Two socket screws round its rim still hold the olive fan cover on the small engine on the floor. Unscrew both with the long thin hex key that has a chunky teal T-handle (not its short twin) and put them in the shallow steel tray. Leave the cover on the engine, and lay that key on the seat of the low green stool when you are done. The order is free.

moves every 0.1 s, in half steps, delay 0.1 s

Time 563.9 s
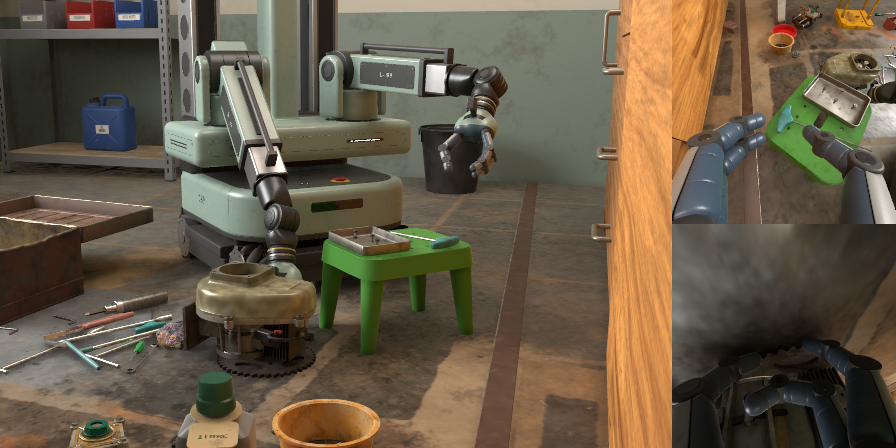C512 R471646642501587450593482469018t500468636i512530646m488478598e463577691 L565564672467568435411500546040t500529645i512472647m488472647e569522731

R487508460491508505500t500501499i500508503
R486508458491508505500i500505502
R486508458491508505500i500497501
R484508459491508504500i500490500
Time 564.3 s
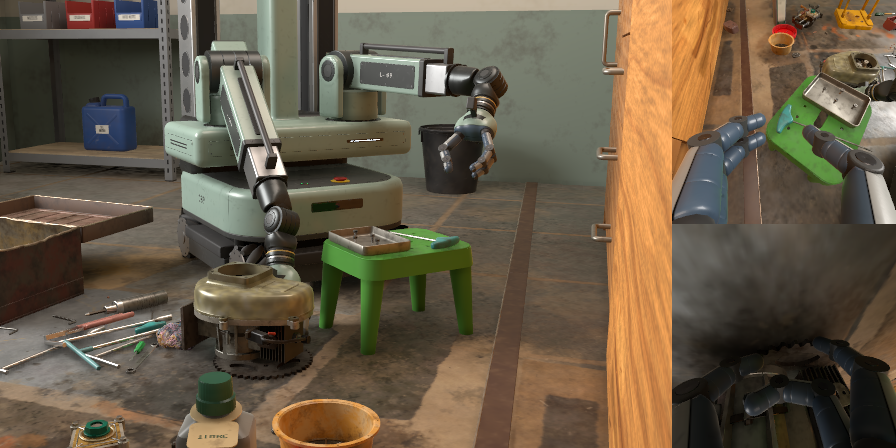C512 R469646638498585447593482468022t500471633i512542648m488478598e463578688 L565564672467568435411500546040t500529645i512472647m488472647e569522731

R484508459491508504500t500499501i500489500
R481508462491508504500i500489500
R481508462491510504500i500490500
R479506463491510504500i500490500
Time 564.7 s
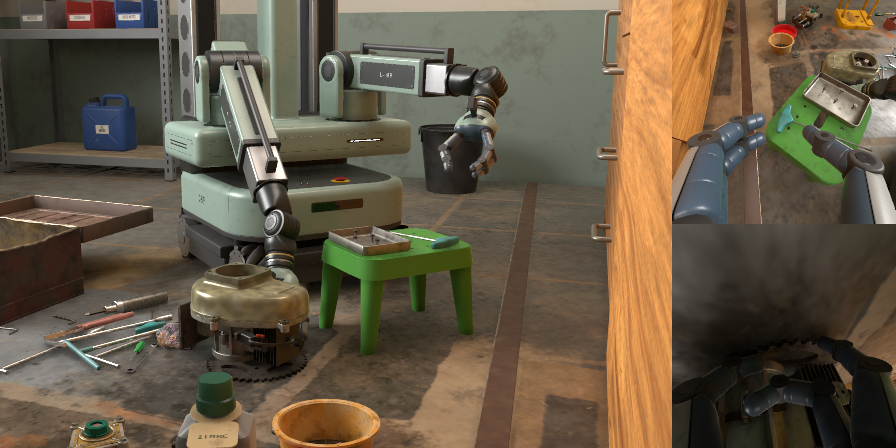C512 R468646633496582443593482467022t500473633i512545649m488478598e464580686 L565564672467568435411500546040t500529645i512472647m488472647e569522731

R479506463493508503500i500490501
R482506464493508503500i500491501
R482506464493506503500
R481506460491506504500i500492501
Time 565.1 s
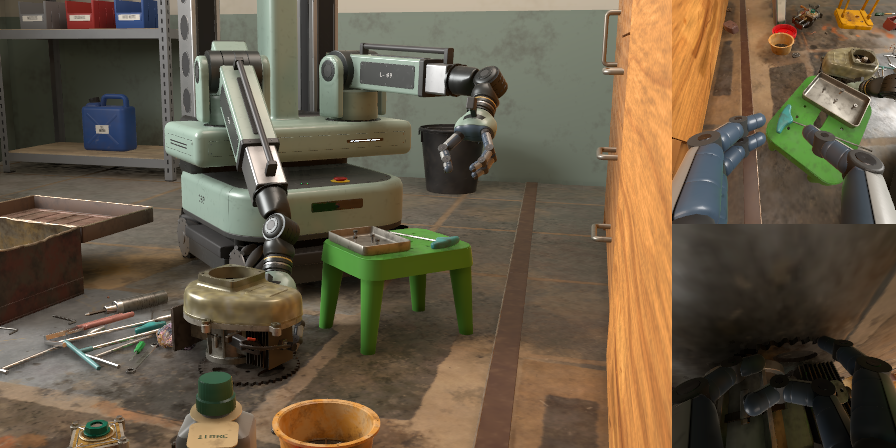C512 R466646628493580440592482464022t500473633i512545649m488478598e464582683 L565564672467568435411500546040t500529645i512472647m488472647e569522731

R481506462491504504500
R484506470493504503500
Ri500493500
hold
